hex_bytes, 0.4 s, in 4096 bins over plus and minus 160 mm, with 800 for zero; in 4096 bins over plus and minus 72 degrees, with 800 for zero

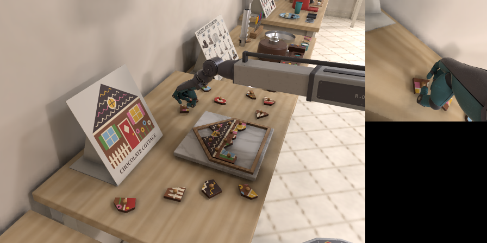R 33 697 1174, 0 100 -1, -87 1 49, 8, tips 17 28 104, 18 67 105, 7 36 87, -9 32 78, -18 32 70. Base. Camera 721, 2 55 83, 100 -4 0

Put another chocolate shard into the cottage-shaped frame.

7F68058BF7F37F8800FFB80081C7FF8127B67F2800800800800800800800800800800800800
